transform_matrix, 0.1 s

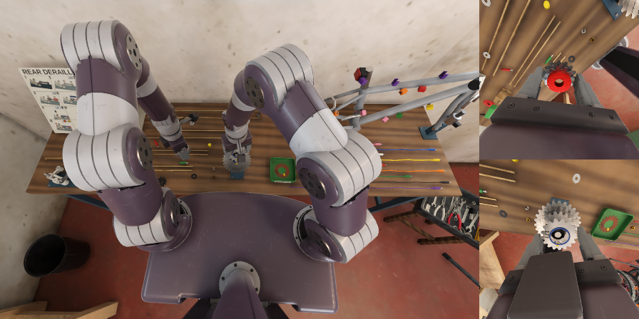R 357 33 950, 1 -1 -100, 40 -92 1, 70. L 354 245 951, 0 0 -100, -84 -54 0, 61. Base. Camera 2 5 1669, 41 2 -91, 5 -100 0
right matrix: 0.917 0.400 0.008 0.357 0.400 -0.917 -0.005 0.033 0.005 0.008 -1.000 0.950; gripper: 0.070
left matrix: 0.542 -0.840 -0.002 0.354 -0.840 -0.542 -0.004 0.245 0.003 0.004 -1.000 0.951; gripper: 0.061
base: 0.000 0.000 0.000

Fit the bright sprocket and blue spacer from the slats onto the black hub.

right matrix: 0.921 0.390 -0.002 0.353 0.390 -0.921 -0.007 0.035 -0.004 0.006 -1.000 0.944; gripper: 0.067
left matrix: 0.542 -0.840 -0.002 0.354 -0.840 -0.542 -0.004 0.244 0.002 0.003 -1.000 0.952; gripper: 0.051
